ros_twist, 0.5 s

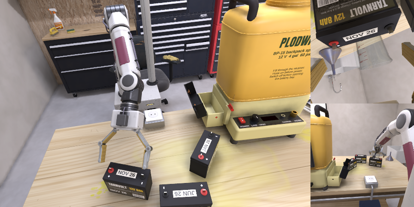R 718 -20 139, 73 -25 -64, 38 92 8, 144. Camera 1050 74 635, -78 7 -62, 15 99 -7

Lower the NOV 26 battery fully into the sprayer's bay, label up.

twist: {linear: {x: 0.008, y: -0.007, z: -0.020}, angular: {x: -0.11, y: -0.22, z: -0.02}}
gripper: {position: 0.144}
